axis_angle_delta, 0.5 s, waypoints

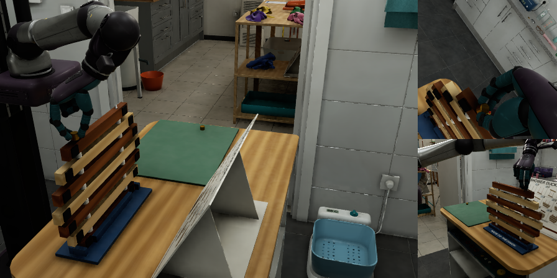R 500 -442 299, 0 0 -100, -90 -43 0, 9, tips 15 35 124, 24 59 125, 6 58 125, -10 43 56, -22 42 51. Base. Camera 1011 -1160 689, -26 86 -44, 96 28 0

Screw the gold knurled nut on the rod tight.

position: -0.1 0.1 0.1; rotation: 0.82 -0.16 0.55 0.1; gripper: 2.9; thumb: 0.0 -0.9 0.0; index: 0.0 1.1 0.0; middle: 0.0 1.1 0.0; ring: 0.0 -0.1 0.3; little: 0.0 -0.1 0.2
base: 0.0 0.0 0.0
